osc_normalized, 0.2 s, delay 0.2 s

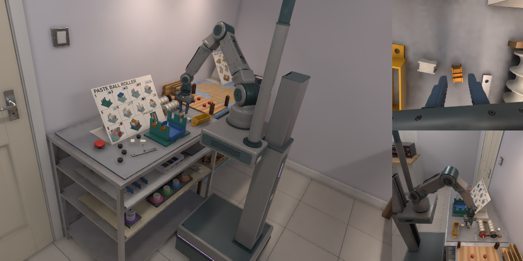R 507 -90 59, 0 0 -100, 99 14 0, 34. Base. Camera -427 1211 804, 47 -74 -48, -80 -58 12

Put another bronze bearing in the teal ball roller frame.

[0.000, 0.000, -0.064, -0.013, 0.004, 0.014, 0.38, 0.000, 0.000, 0.000]
